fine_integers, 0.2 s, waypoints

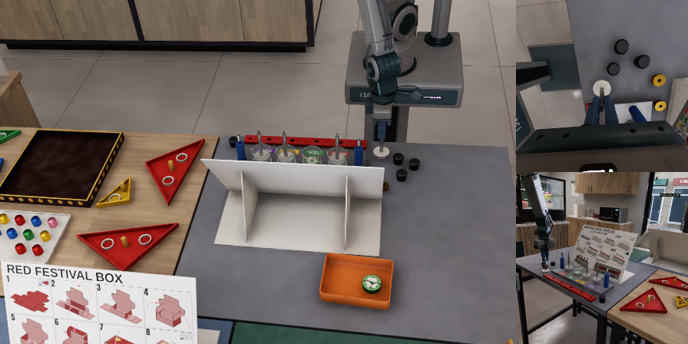R 378 -10 82, 0 1 -100, 100 1 0, 9. Base. Camera 1677 3 1202, -69 -20 -69, -19 98 -10
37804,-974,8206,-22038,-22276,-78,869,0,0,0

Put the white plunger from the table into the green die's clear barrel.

37839,-1013,10197,-22037,-22282,-84,38,0,-1,-4
